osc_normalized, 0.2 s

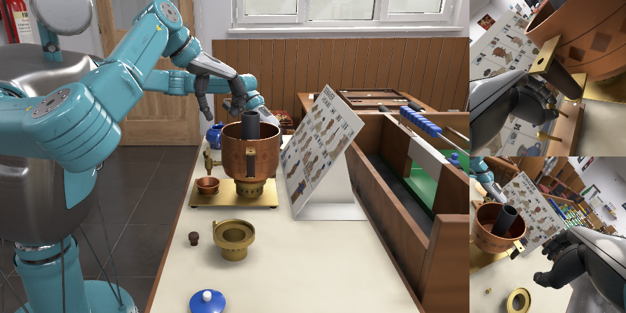R 540 -110 307, 8 4 -100, 94 34 8, 37, tips 15 21 124, 24 73 125, 7 73 125. L 664 210 91, 5 -5 -100, -76 65 -7, 8, tips 15 -34 124, 24 -57 125, 6 -57 125. Base. Camera 592 -862 529, -3 92 -40, 100 3 -1

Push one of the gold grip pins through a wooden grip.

[0.000, 0.000, 0.000, 0.000, 0.000, 0.000, 0.22, 0.000, 0.000, 0.000, 0.000, 0.000, 0.000, 0.000, 0.000, 0.000, 0.000, 0.000, 0.015, 0.000, 0.000, 0.000, 1.00, 0.004, -0.053, -0.014, -0.003, 0.028, -0.004, -0.006, 0.022, -0.010, 0.000, 0.000, 0.000]
